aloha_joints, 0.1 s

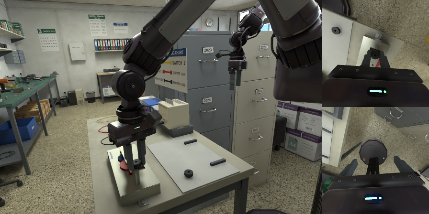R joints 158 20 -125 136 -39 40 -155, 300 -60 215, 0 0 -100, 0 -100 0, 110. L joints -24 136 -22 97 -32 35 -79, 401 547 103, 0 0 -100, 28 96 0, 24. Torso joints 696. Base. Camera 95 846 372, 56 -78 -27, -82 -57 -5
[-0.414, 2.367, -0.389, 1.693, -0.565, 0.612, -1.380, 0.22, 2.760, 0.347, -2.174, 2.379, -0.683, 0.692, -2.706, 1.00, 0.696, 0.000, 0.000, 0.000]

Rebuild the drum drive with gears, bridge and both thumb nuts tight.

[-0.416, 2.363, -0.384, 1.690, -0.572, 0.611, -1.680, 0.33, 2.760, 0.347, -2.175, 2.379, -0.683, 0.691, -2.707, 1.00, 0.697, 0.000, 0.000, 0.000]
